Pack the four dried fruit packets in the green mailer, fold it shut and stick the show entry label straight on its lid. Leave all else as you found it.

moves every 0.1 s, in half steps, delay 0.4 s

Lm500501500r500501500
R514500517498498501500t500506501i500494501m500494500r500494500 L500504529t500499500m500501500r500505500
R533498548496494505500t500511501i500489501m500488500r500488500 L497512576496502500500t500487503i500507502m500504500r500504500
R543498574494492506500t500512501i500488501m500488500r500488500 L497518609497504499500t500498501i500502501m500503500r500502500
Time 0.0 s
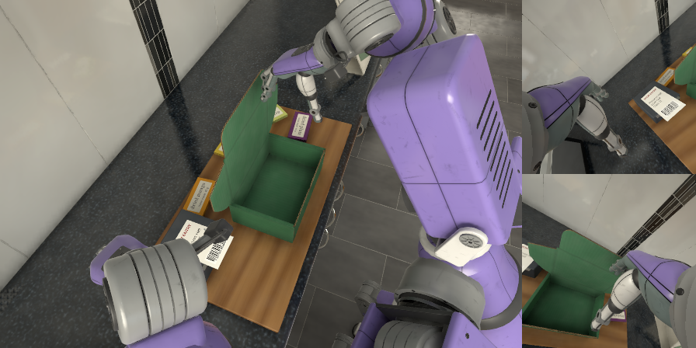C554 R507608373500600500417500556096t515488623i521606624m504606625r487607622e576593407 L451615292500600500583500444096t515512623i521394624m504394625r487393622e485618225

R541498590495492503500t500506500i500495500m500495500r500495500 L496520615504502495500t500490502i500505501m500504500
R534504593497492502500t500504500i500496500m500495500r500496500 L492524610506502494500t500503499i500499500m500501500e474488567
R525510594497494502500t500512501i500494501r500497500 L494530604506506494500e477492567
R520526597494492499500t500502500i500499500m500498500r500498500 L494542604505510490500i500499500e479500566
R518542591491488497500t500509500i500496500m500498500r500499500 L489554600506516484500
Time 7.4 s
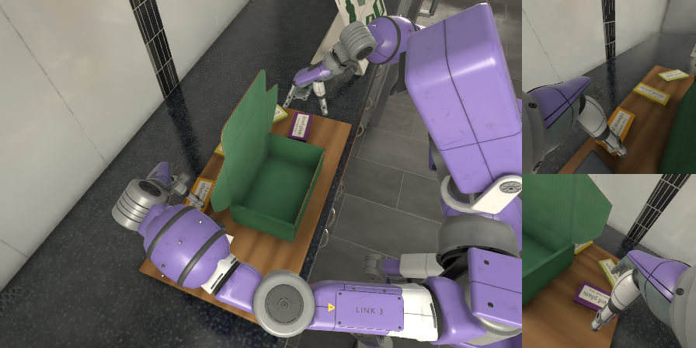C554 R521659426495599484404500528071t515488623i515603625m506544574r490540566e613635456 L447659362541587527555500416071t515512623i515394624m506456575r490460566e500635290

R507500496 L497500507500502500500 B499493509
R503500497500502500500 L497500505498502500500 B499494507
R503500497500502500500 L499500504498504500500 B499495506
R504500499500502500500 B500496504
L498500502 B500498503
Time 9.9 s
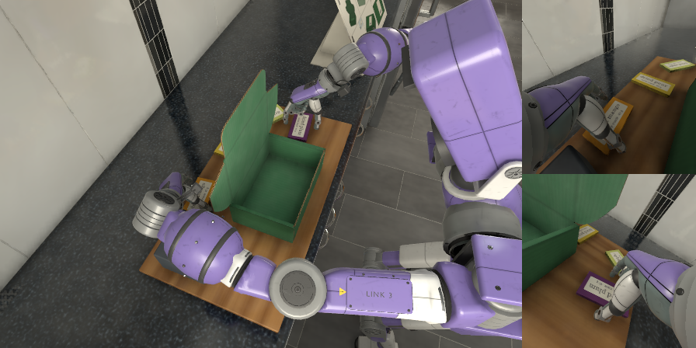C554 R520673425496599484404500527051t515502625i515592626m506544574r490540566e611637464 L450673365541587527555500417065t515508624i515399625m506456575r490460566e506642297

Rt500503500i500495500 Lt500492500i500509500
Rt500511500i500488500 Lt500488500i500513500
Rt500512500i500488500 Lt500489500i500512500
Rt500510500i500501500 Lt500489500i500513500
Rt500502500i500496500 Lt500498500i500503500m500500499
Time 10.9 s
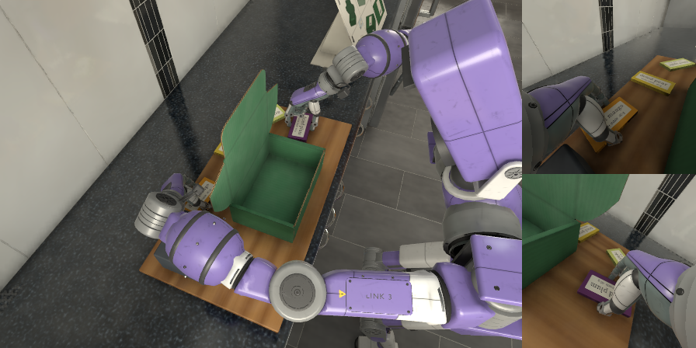C554 R520674425496599484404500527034t515513625i515581626m506544574r490540566e611637464 L450674366541587527555500417042t515493625i515416625m506456574r490460566e506643296

Rm500500497 Lt500483498m500500497r500500497
Rt501518498m500500497r500500497 Lt501483498i502518497m500500497r500499497
R502494500498500502500 L500496500500498500500m500500497r500499497
R511466492499500506500m500500497r500501497 L496474499505494495500m500500497r500499497
R518432480498498509500 L494448499510488488500
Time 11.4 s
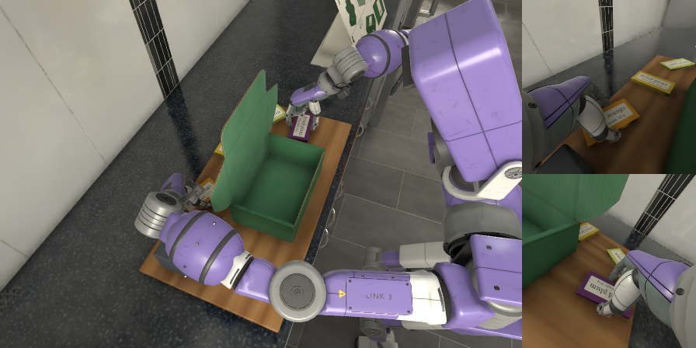C554 R520674425496599484404500527034t515512624i515578625m506544569r490540561e611637464 L450674366541587527555500417034t515488625i515421626m506456569r490460561e506643296

R519416461494496509500t501519497m500500497 L502428502515484483500m500499497r500499499
R511416445492496510500m500501498r500501499 L511420504517484482500
R495424427497496505500 L509420494516484487500e500480459
R480432414504496497500e386470493 L504424479512484489500
R471444408509498494500t501518498r500501499e361456478 L490438453505482497500
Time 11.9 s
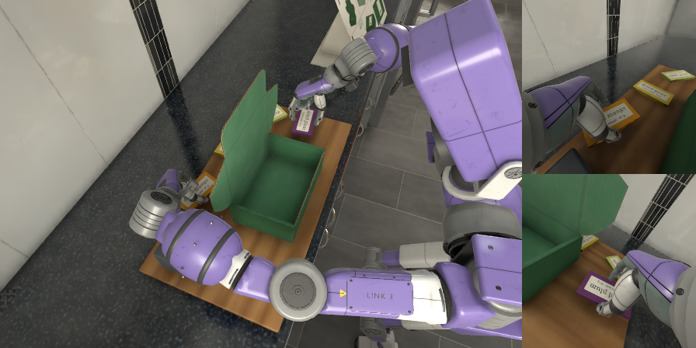C554 R522664422491598482404496526034t515512624i515577625m506544565r490541557e613636464 L450667366544583534561500421034t515488625i515421626m506456565r490458557e506641296

R466454403512500491500e348448458 L478450431498482502500
R462472404510502490500e360450443 L468462415493486507500
R460492406506504491500e378458435 L464474405488488511500
R462522414501504494500 L473482401484488513500
R463548422495504497500 L490484402484490511500
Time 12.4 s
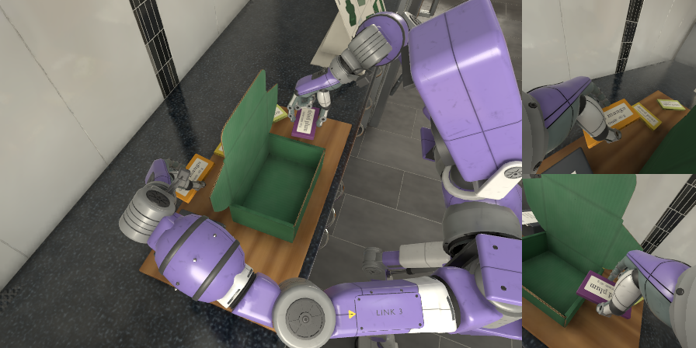C554 R518646400491598483403495524034t515512624i515577625m506545563r490543556e590629462 L450647360544575549573502431035t515488625i515421626m506455563r490458556e506636285

R465566428494504499500 L515484403482492512500
R466576436494504501500 L540488408482496510500
R476586452e461536471 L563490420485500505500e544500405
R486588470498502502500e485520489 L578492435488502502500e547500411
R495574485e489536494 L592496450488504502500e550504416
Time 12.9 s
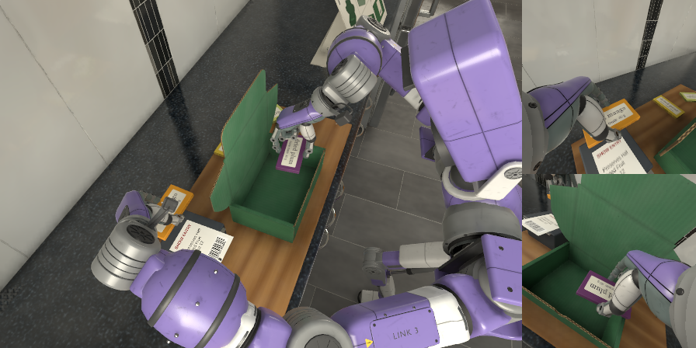C554 R507650377497599485404501527034t515512624i515577625m506545563r490543556e560622447 L443641334530585544580502440035t515488625i515421626m506455563r490458556e509630272

R499548496t500514498i501487498 L598500470490504500500e551504430
R500528500t500505500i500495500 L603504493491504498500
R500508500500500502500t500499500i500501500 L602506520493504495500t502482497r500499499
Rt500499500i500501500 L591508546495502495500
R500496502 L583510565497500495500
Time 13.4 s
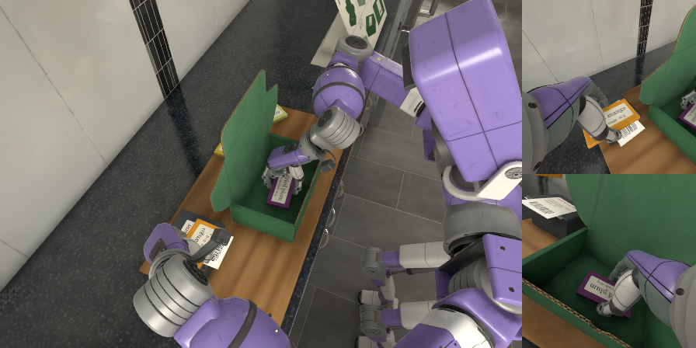C554 R503671367496599483404501529034t515512624i515577625m506545563r490543556e550630440 L462639315525591532580499440035t515488625i515421626m506455563r490458556e520630247

R503472505t500499500i501500500 L572512579499500494500
R504444509500500502500t500496500i500504500 L565514587e477492525
R510428518t500491500i500511500m500499505r500498504 L557518588501500496500e470490533
R516422527500500502500i500512500m500498507r500499505 L552522591502500498500e466492542
R525430542500500502500m500499507r500500506 L544528593500500502500e462496551
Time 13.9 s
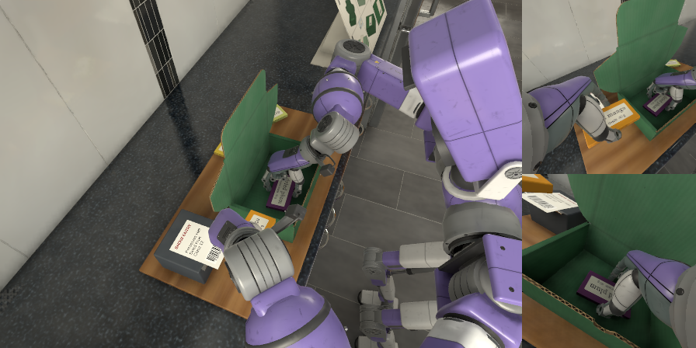C554 R503672367495599484404500529037t515510624i515580625m506545563r490543556e550633440 L488642324527592527580494440035t515488624i515421626m506455563r490457556e527631238

R532440557m500500506r500499506 L534534593499500506500e459496560
R538458576500502500500 L519546590500500510500
R539476588498506498500m500500503r500499503 L505558585499500515500
R538492594497510496500 L498572568499500513500
R536502595497510496500r500500501 L496580548500500508500
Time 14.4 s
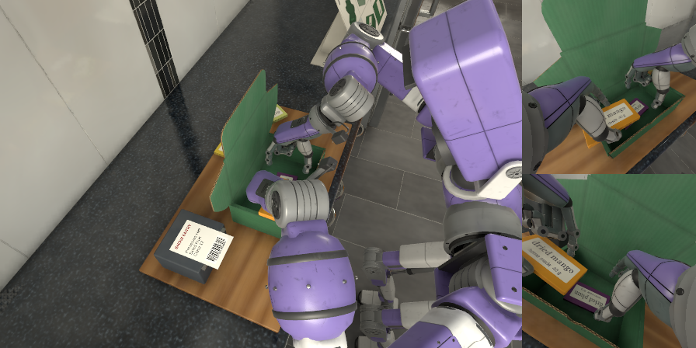C554 R507654375493598484404498529051t515501624i515592625m506543570r490542561e556624445 L502648349528592527580493440035t515488624i515421626m506455563r490457556e519629249

R536508595498510498500 L495570526
R534514593496512499500 L498548509502500500500t502487499i501513498e499518504
R528518596494514499500 L500526500t500496500i500505500e502508498
R521520600493516497500 Lt500501500i500499500
R503522593494516499500 Li500499500
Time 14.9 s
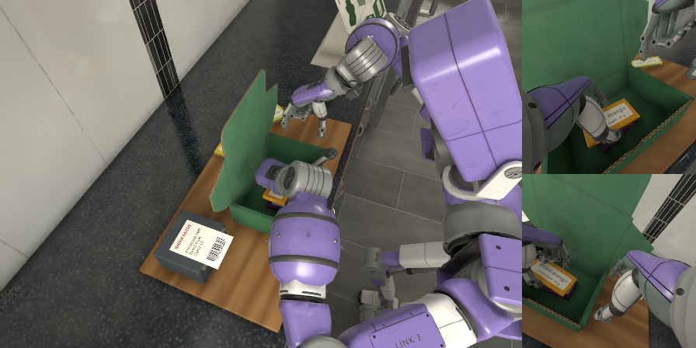C554 R518649399493598482407500536052t515501624i515592625m506543574r490540566e579627459 L503666367519595525580500440035t515488624i515421626m506455563r490457556e511634264

R485524585492518502500 L498494498
R458526566488518502500 L498472498500498500500t500501500i500499500
R437528552487520505500 L499446496500498502500t500505500i500496500
R420522539492520510500 L497434484t499509500i500490500m500501505r500502504
R414514530497518513500e451502500 L495430466500500502500t500507500m500502507r500503506
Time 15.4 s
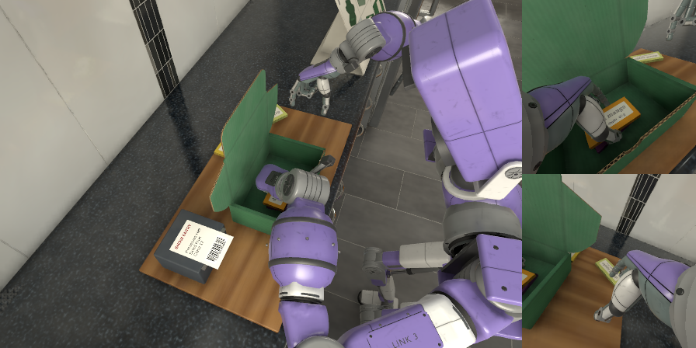C554 R523654423491597478412503547052t515501624i515592625m506543574r490540566e607634464 L503671367520594526580500440037t516490624i515419626m506455563r490457556e511637264

R430516519500512510500e457500499 L491442445m500502508r500503507
R451522510504508507500e471504498 L487456427m500500506r500501506
R467522501505508503500 L484466413501500496500m500499504r500500504
R476518493502506500500 L481468406
R488508492500504498500 L476476405501502496500r500500501
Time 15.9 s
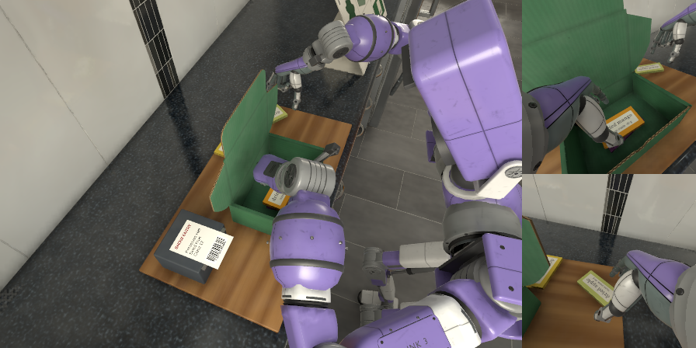C554 R504660437480594472421502562052t515501624i515592625m506543574r490540566e602636464 L502655362518595527580502440049t515497624i515410626m506457569r490459560e512631262

L474478403501502494500t500499500m500500501r500500501
R500500498 L476478405501502496500e549504443
L476476405504502497500e551502449
L474476405506504499500e548506455
L475482407506504499500e545508462
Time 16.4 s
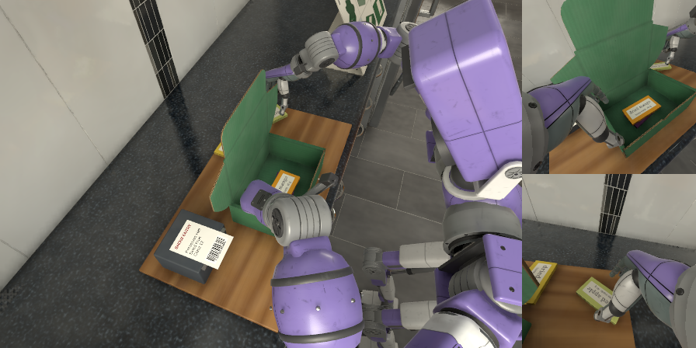C554 R497665437478594474425500566052t515501624i515592625m506543574r490540566e595637463 L496647338521594528580500440050t515498624i515409626m506456574r490460565e523631244

L473486412506502499500e539508470
L476490423506502499500e528506478
L478494443501500496500e512502491
L480496461499498494500e500498500
L488500482e496498501
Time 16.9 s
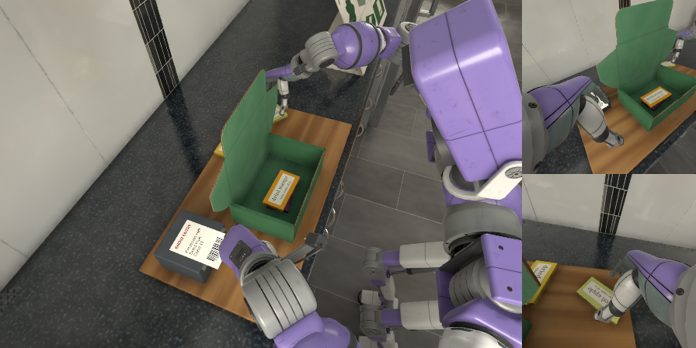C554 R497665437478594474425500566052t515501624i515592625m506543574r490540566e595637463 L489641312523592532579502438049t516497624i515409626m506456574r490460566e536632230

Le498500500
hold
hold
R498518498
R495536497
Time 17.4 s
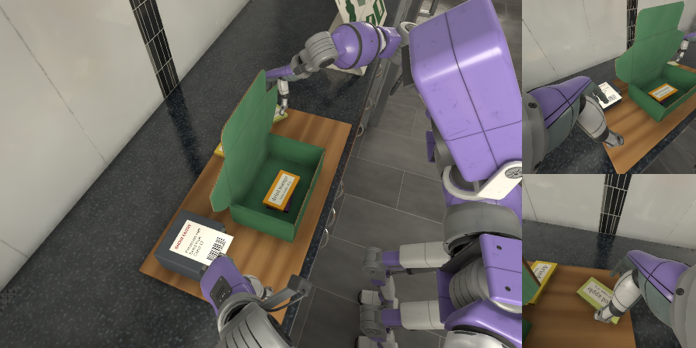C554 R497665437478594474425500566052t515501624i515592625m506543574r490540566e595637463 L484640301526591534579500438049t515497624i515409626m506456574r490460566e540633227

R495538497
R497528496
R497524496
R497520496
R500512498
R500504498
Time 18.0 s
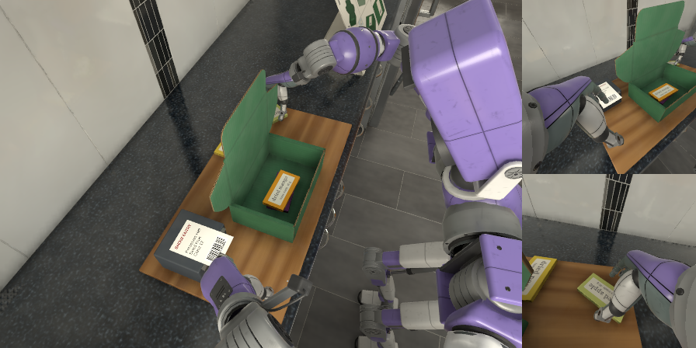C554 R496670437478594474425500566052t515501624i515592625m506543574r490540566e595638463 L484640301526591533579500438049t515497624i515409626m506456574r490460566e540633227

hold
Rt500503500i500497500
Rt500509500i500492500
Rt500512500i500488500
Rt500512500i500488500
